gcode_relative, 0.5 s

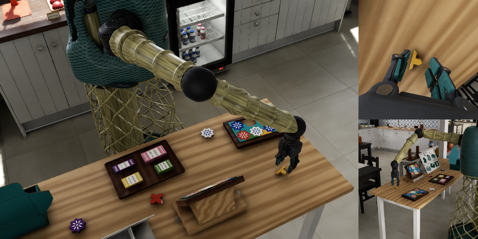R 831 -328 840, 0 0 -100, 86 -52 0, 49. Base. Camera 757 -1415 2134, -25 67 -70, 95 29 -6

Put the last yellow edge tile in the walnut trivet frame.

G91 G1 X0.8 Y0.1 Z-9.8
